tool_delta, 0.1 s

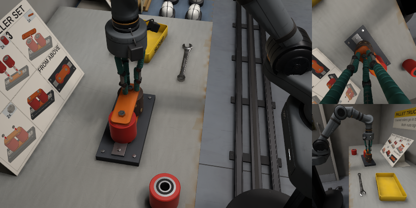R -68 632 659, 0 100 0, 99 0 -11, 24. Base. Camera 757, 1 73 68, 100 -1 0

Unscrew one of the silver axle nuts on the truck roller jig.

R500500500500500558500 B500500500
